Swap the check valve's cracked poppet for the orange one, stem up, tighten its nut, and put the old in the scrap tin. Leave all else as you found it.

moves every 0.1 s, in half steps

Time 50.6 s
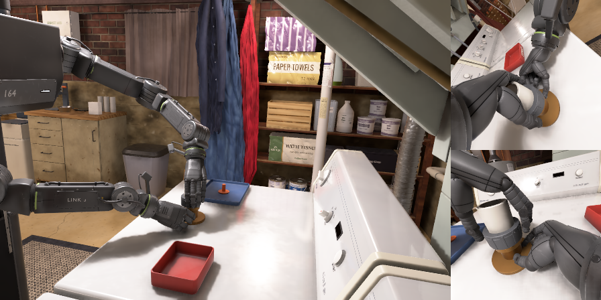C513 R480598459535563569590498456011t518523603i516555603m505537562r492534554l482533549e376559410 L482585465501600503503497600066t512500605i518422605m503421605r489421603l477421590e438517540

L503498498495626503500t500496500i500505500m500505500r500504499l500504501
L502498496495604503500t500496500l500505502
L502500496497566502500t500496500i500505500m500505500r500506500l500504501
Lt500496500i500504500m500504500
L503504501501514502500t500497500i500501500m500501500r500506500l500503500
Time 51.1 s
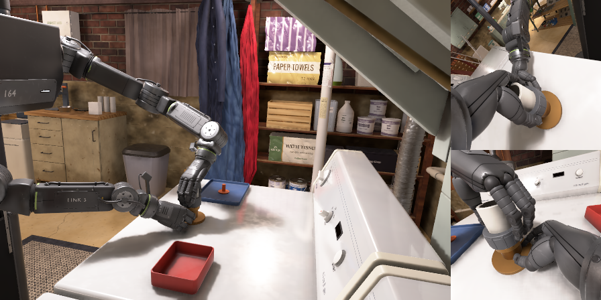C513 R480598459535563570590498456011t518522603i516555603m505537562r492534554l482533549e376559410 L482585465501600499555500583056t513497605i518428605m503428606r489428602l477427592e442518524

Lt500483499i499507500m500503499
Lt501469496i499514499m500506499
Lt502462492i499519498m500509499
L503502498500498500500t501468494i500517498m500508499
L503500498500492500500t500470494i500518498m500510499r500503500l500503500e503490512
L503500498500474500500t500473495i500516498m500509498e499490532
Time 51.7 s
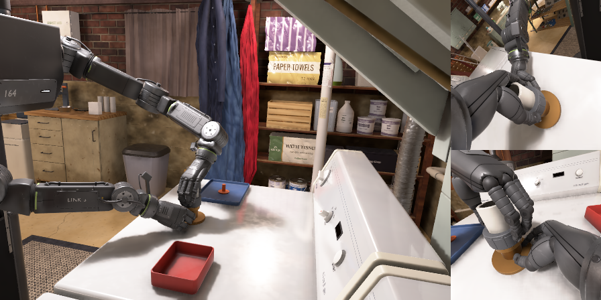C513 R480598459535563569590498456011t518522603i516555603m505537562r492534554l482533549e376560409 L482585465501600500556499583052t514493605i518429606m503428605r489432602l477430592e442518524

L503500498500444500500t500477497i499513499m500508499
L503502498500412500500t500481498i499510499m500506499
L504502500500382500500t499484498i499509499m500504499
L504502500497368499500t499486499i499507500e478472592
L503502501497370499500t499487499i499508500e481470576
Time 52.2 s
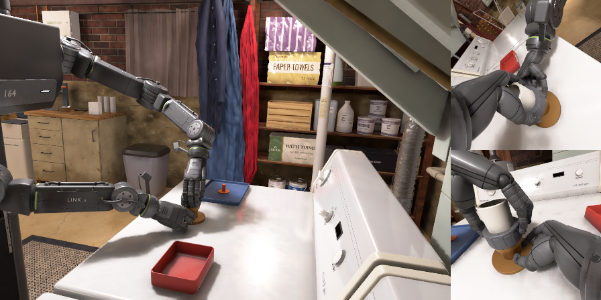C513 R480598459535563569590498456010t518523603i516555603m505537562r492534554l482533549e376559410 L482585465501600503500497600053t514494605i518428605m503428605r489434602l477433592e439516538

L502502499494378499500i499509500m500506500r501502500
L501502497496378500500t499485499i499511500
L503502498497374499500t500483498i499512499m500507499
L506500498496364498500t502483498
L507500500498356497500t504483498r500503500
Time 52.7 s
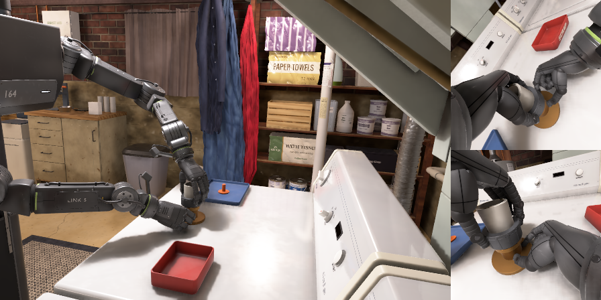C513 R480598459535563570590498456011t518522603i516554603m505537562r492534554l482533549e376560409 L482584464499600501430498571053t510493604i518428606m503427605r489433602l477433592e434520544

L507500500500364496500t502492500i500505500m500504500r500501500
L506500501501386497500t499500500i500499500m500499500r500499500
L503500501501424497500t499501500i500499500l500499500
L504502502502464499500t499501500i500498500m500498500r500498500l500498500
L502504503503512501500t500502500i500498500m500498500r500498500l500498500e504488507
